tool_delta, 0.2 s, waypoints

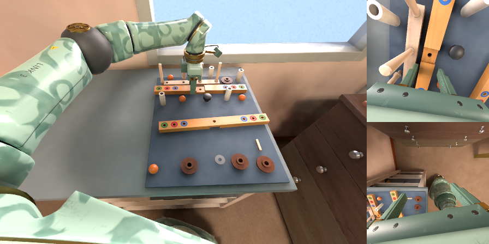R 430 173 88, 0 100 0, 26 0 -96, 110. L 37 393 466, 0 100 0, 3 0 -100, 49. Base. Head 18 54. Camera 431, 0 81 59, 100 0 0

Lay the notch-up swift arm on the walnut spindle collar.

R500500500 L500504501 B500500500
